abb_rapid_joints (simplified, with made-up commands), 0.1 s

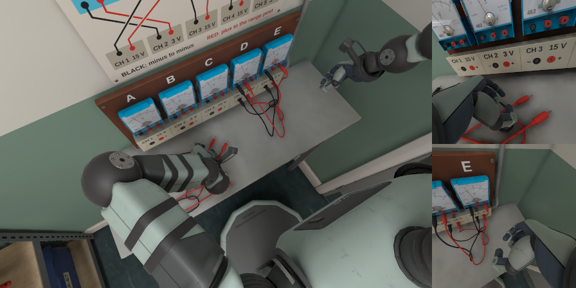R joints 170 40 14 144 40 -2 54, 387 -235 243, 12 56 -82, 53 -74 -42, 12, tips 14 22 91, 14 57 92, 5 36 62, -8 33 56. L joints 97 23 38 122 28 67 31, 452 94 35, 30 -50 -81, -85 -52 0, 11, tips 14 -23 90, 15 -56 91, 5 -36 63, -9 -34 55. Torso joints 759. Base. Camera 195 201 762, 33 -18 -93, -49 -87 -1
T_ROB_R: MoveAbsJ [170.1,39.9,13.6,143.6,40.3,-1.7,53.8], v10, fine, tool0;
T_ROB_R: g_MoveTo 11.6;
T_ROB_R: Set_thumb [14.1,22.3,90.5];
T_ROB_R: Set_index [14.5,56.5,91.9];
T_ROB_R: Set_middle [5.3,36.4,62.1];
T_ROB_R: Set_ring [-8.4,33.3,56.0];
T_ROB_L: MoveAbsJ [96.7,22.8,38.2,122.5,28.3,66.8,31.2], v10, fine, tool0;
T_ROB_L: g_MoveTo 10.8;
T_ROB_L: Set_thumb [14.3,-22.7,90.3];
T_ROB_L: Set_index [14.5,-56.2,91.3];
T_ROB_L: Set_middle [5.2,-36.1,62.7];
T_ROB_L: Set_ring [-8.7,-34.0,55.4];
Set_torso [759.1];
Set_base [0.0,0.0,0.0];

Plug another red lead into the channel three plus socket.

T_ROB_R: MoveAbsJ [170.0,39.9,13.5,143.4,40.2,-1.8,53.8], v10, fine, tool0;
T_ROB_R: Set_thumb [14.0,22.1,90.5];
T_ROB_R: Set_index [14.5,56.6,91.8];
T_ROB_R: Set_middle [5.3,36.4,62.3];
T_ROB_R: Set_ring [-8.5,33.3,56.1];
T_ROB_L: MoveAbsJ [94.3,20.7,39.2,118.4,28.0,66.5,31.3], v200, fine, tool0;
T_ROB_L: g_MoveTo 11.0;
T_ROB_L: Set_thumb [14.3,-22.7,90.4];
T_ROB_L: Set_index [14.5,-56.3,91.3];
T_ROB_L: Set_middle [5.1,-36.2,62.8];
T_ROB_L: Set_ring [-8.9,-34.0,55.6];
